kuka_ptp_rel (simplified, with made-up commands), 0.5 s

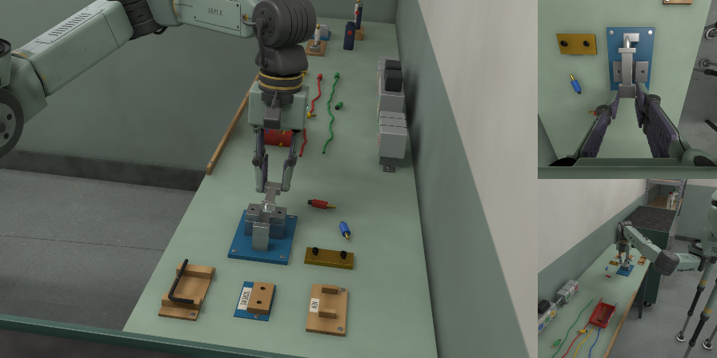R joints -62 109 78 108 -111 -94 -133, 677 39 88, 1 0 -100, -100 9 -1, 25. Torso joints 570. Base. Camera 691 -896 543, -2 90 -44, 100 5 6

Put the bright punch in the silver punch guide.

PTP_REL {A1 -1.17, A2 -1.09, A3 0.70, A4 1.32, A5 1.16, A6 0.71, A7 0.25}
GRIP(0.3)
